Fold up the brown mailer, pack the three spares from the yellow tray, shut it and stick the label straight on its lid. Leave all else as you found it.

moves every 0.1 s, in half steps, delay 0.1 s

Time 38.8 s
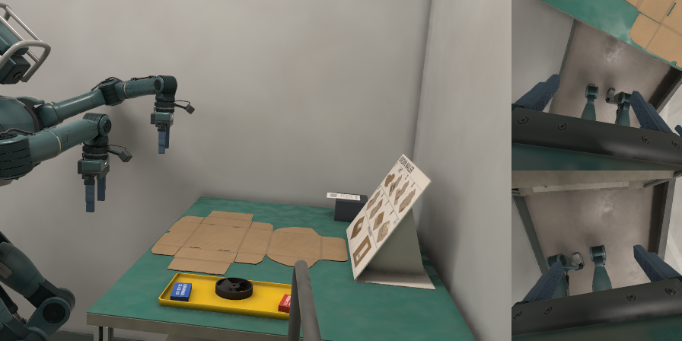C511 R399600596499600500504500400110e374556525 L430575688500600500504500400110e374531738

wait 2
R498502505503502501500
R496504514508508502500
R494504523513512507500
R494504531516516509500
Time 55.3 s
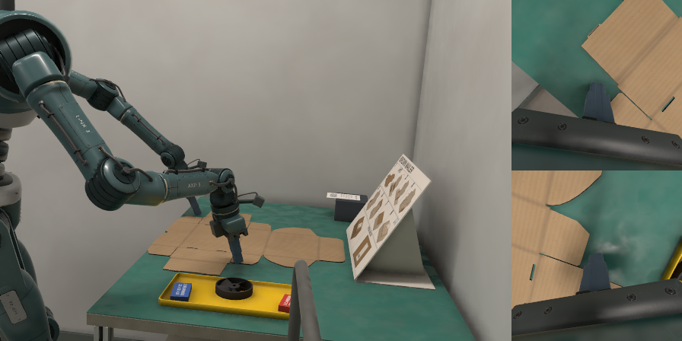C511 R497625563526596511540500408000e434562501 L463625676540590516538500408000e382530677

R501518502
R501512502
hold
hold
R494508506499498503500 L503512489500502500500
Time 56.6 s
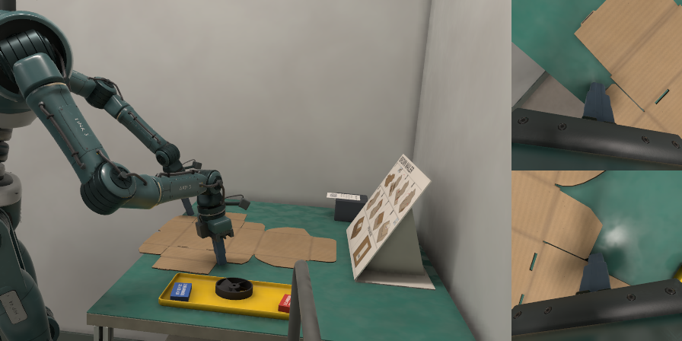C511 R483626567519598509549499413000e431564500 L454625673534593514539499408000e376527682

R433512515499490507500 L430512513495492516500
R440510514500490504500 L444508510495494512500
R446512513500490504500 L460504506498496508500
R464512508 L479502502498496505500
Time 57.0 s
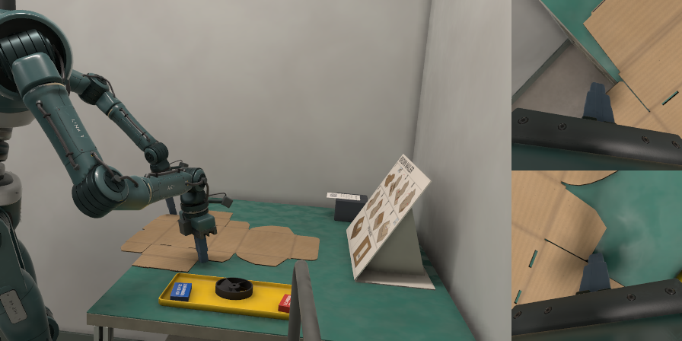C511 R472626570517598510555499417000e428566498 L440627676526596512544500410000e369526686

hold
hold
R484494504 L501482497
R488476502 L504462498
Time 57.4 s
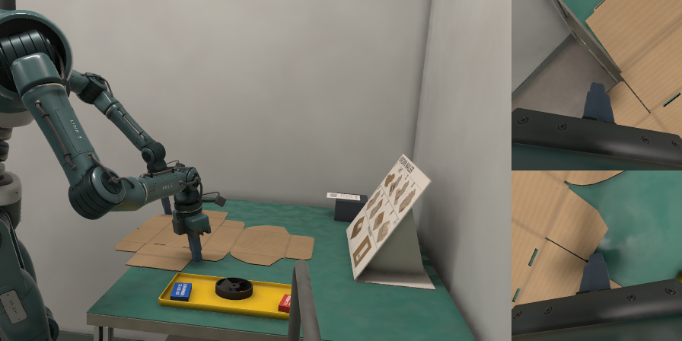C511 R470626570516598510556499417000e427566497 L438627676524596513545501411000e369525687

R509458488502506504500e515486485 L506452499499500498500
R523460472501512502500e515482478 L508454502
R523496472500510500500 L512472509501498497500
R513532482500506500500 L514496513503498496500
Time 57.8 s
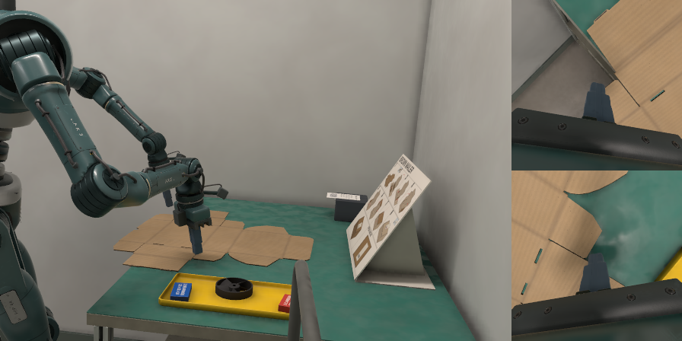C511 R472619566515598509552500415000e430563494 L439617677525596512545500411000e367521689

R506536490 L510522510501500497500e510510493
R504524498 L505538504e512516489
R500520500 L501536502
R498516501 L501524502502500499500
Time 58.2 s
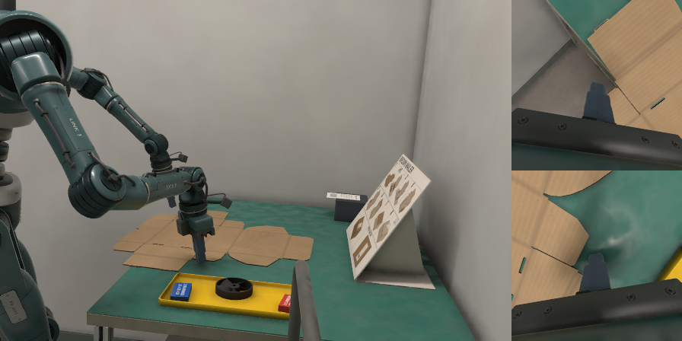C511 R474626564515598509551500414000e428564495 L441622678526596513546500411000e369524687

R498512501 L500518500
L502516499
L503510501
hold
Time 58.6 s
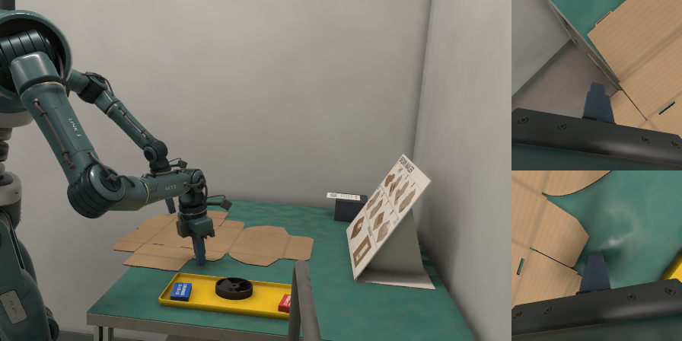C511 R474626564516598509551500414000e428564495 L441626678526595514546500411000e370526686

hold
R493510508501498502500 L506498490500502500500
R487508518501494502500 L511498483500504500500
R480508527501492502500 L505500484498504501500
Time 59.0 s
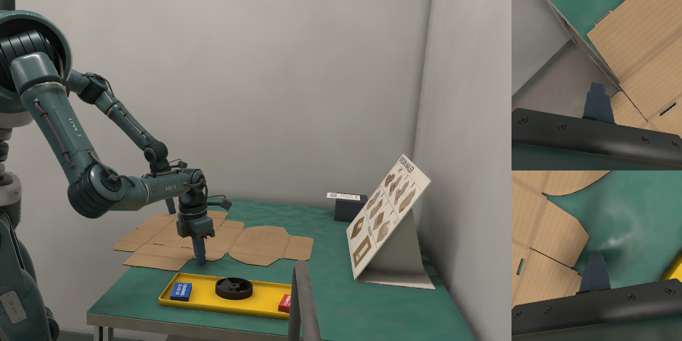C511 R474626565516598508551499414000e428565495 L442626677527595513545500411000e371526685

R476508531503492501500 L493504490
R478508530504492503500 L478506498497498504500
R482508526 L474506503498498505500
R485508519 L483504502
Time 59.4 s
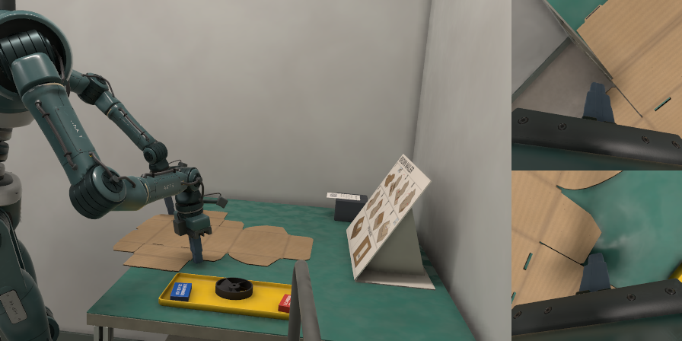C511 R471626568515598508556498417000e428565497 L439626675525596512544500410000e369526686

R488508516504498503500
L500500500498498501500
hold
L502500499500500500500
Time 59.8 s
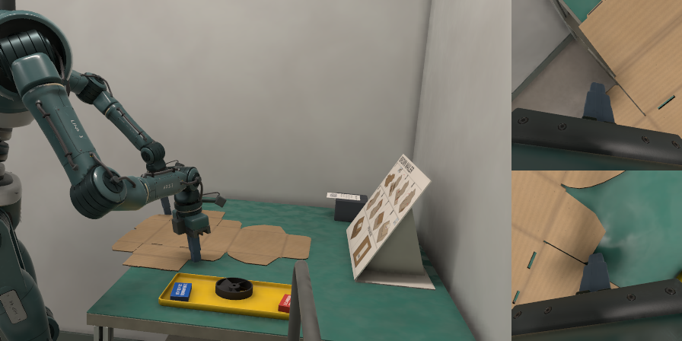C511 R470626570515598509556499417000e428566498 L438627675524596512545500411000e369526687

hold
hold
R498490501504500503500 L505478497
R505474497506502503500 L506458490500504500515e498472510
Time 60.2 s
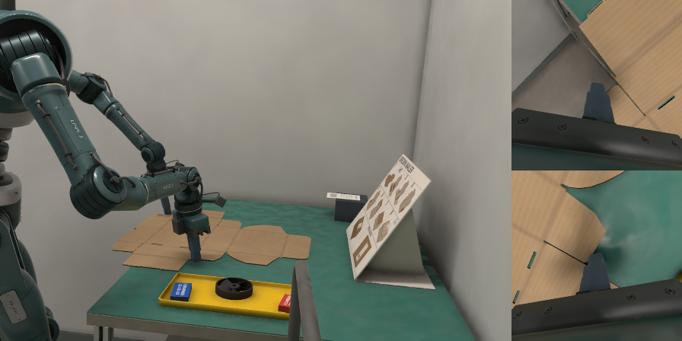C511 R470626570515598510556500417000e428566497 L438626675523596512545500411000e369525687

R514470492514512504500 L495462462499514498500e498470510
R513476495522520507500 L485476433499524498529e498484505
R512484498525522509500 L480488420501530497500
R513490500525522509500 L480496416500530496527
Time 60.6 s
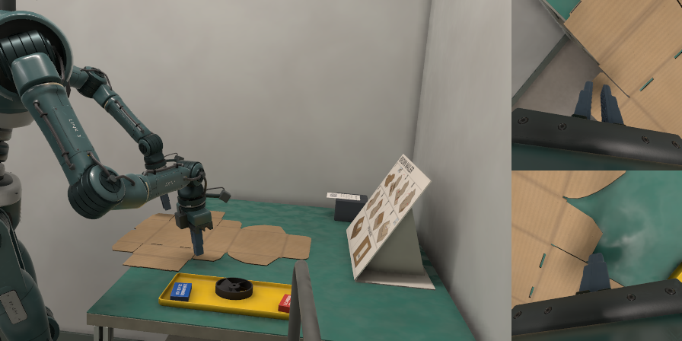C511 R472620569512597520547512413000e427565493 L437618665526596509532500405023e368521688

R513492500525522509500 L479498414500530496500
R511494499525522509500 L478498417501532497524
R511494499524524507500 L478498417501532497500
R512494498524522507500 L479498414500530496522e518506488
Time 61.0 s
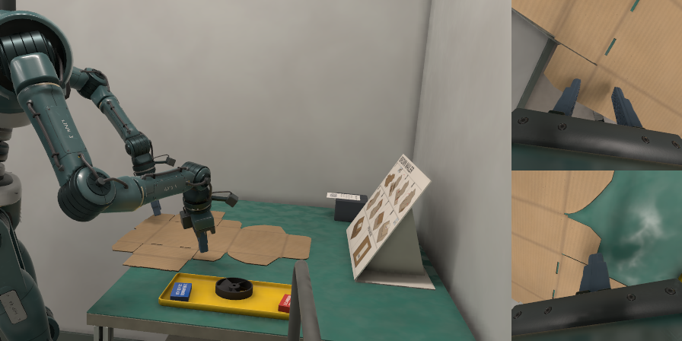C511 R475618569510593537530532410000e423565489 L432618646531595502509500400059e370523687

R513494500525522509500 L477498415500530496500
R512494498525522509500 L478502421501530497510
R512492501524522507500 L485522442499522498500
R512492501524522507500 L493542470499512498500
